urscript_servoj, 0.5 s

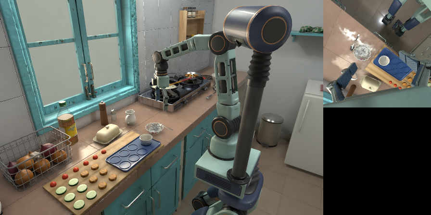R joints 15 6 8 106 -1 68 -59, 434 -55 247, 0 0 -100, -79 61 0, 138. Torso joints 319. Base. Camera -205 859 750, 52 -74 -42, -82 -57 0
servoj([0.2677, 0.1065, 0.1418, 1.8532, -0.0169, 1.1859, -1.0324])
rq_move(0)
set_torso([0.319])
set_base([0.000, 0.000, 0.0000])

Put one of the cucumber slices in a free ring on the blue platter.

set_base([0.000, 0.081, -0.0015])
